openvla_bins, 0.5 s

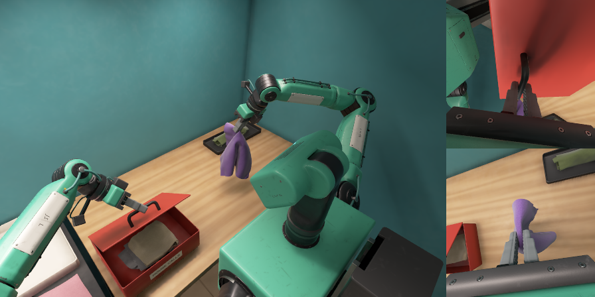R 57 -77 1001, -43 58 69, 71 -26 66, 10. L -239 174 764, 63 51 58, -64 -7 76, 10. Base. Camera 841, 3 -79 -61

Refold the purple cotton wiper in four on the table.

128 128 128 128 128 128 16 146 170 134 152 115 148 20 128 128 128
